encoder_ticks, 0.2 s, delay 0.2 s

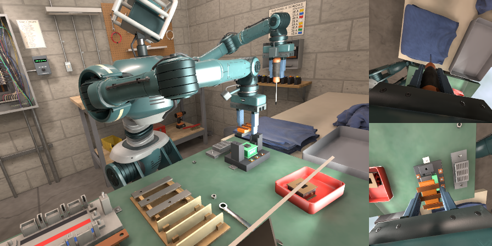R joints 99 2 -94 86 -81 87 12, 408 77 126, 0 0 -100, -95 31 0, 46. L joints 138 62 -121 94 112 -101 104, 431 372 267, 0 0 -100, 97 -24 0, 33. Torso joints 373. Base. Camera 643 -582 401, -58 75 -33, 81 58 -10
3174,2067,981,3028,1129,3042,2188,46,3620,2753,668,3122,3322,899,3235,33,373,0,0,2048

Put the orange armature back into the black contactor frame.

3156,2061,967,3030,1113,3023,2195,36,3621,2754,668,3123,3322,899,3235,0,373,0,0,2048
